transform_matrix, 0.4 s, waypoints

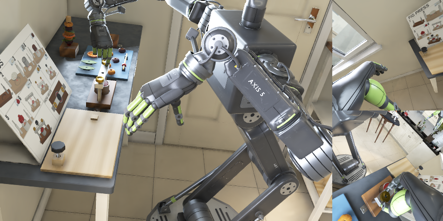R 417 -324 119, -2 -3 -100, -15 99 -2, 14, tips 13 27 124, 16 65 125, 7 45 62, -10 42 56, -22 42 51. L 407 358 325, 0 -1 -100, -100 0 0, 96, tips 15 12 123, 21 -106 124, 4 -106 125, -13 -107 122, -28 -104 102. Base. Camera 613 987 806, -28 -78 -56, -96 26 13
right matrix: -0.989 -0.147 -0.020 0.417 -0.147 0.989 -0.025 -0.324 0.024 -0.022 -0.999 0.119; gripper: 0.014; thumb: 0.013 0.027 0.124; index: 0.016 0.065 0.125; middle: 0.007 0.045 0.062; ring: -0.010 0.042 0.056; little: -0.022 0.042 0.051
left matrix: 0.000 -1.000 0.002 0.407 -1.000 0.000 -0.006 0.358 0.006 -0.002 -1.000 0.325; gripper: 0.096; thumb: 0.015 0.012 0.123; index: 0.021 -0.106 0.124; middle: 0.004 -0.106 0.125; ring: -0.013 -0.107 0.122; little: -0.028 -0.104 0.102
base: 0.000 0.000 0.000

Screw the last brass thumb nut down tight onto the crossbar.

right matrix: -0.891 0.453 -0.022 0.417 0.453 0.891 -0.015 -0.324 0.013 -0.024 -1.000 0.119; gripper: 0.000; thumb: 0.020 0.038 0.122; index: 0.017 0.054 0.122; middle: 0.007 0.045 0.063; ring: -0.010 0.043 0.056; little: -0.022 0.042 0.050
left matrix: 0.000 -1.000 0.002 0.406 -1.000 0.000 -0.006 0.358 0.006 -0.002 -1.000 0.325
